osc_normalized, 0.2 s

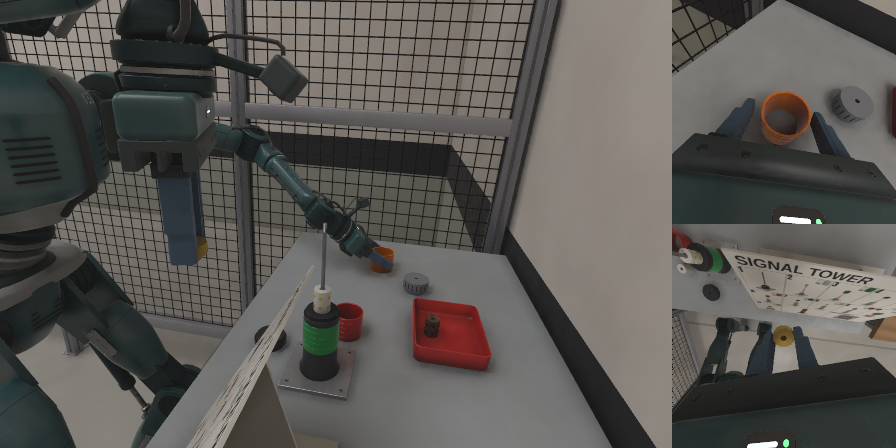R 484 -245 1084, 0 1 -100, 37 -93 -1, 27. L 633 374 793, 77 27 -58, 33 -95 -1, 78. Base. Camera 657 -506 1217, -16 92 -36, 98 19 5

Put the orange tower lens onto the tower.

[0.000, 0.000, 0.000, 0.000, 0.000, 0.000, 1.00, 0.003, -0.002, 0.000, 0.000, 0.000, 0.000, 0.15, 0.000, 0.000, 0.000]
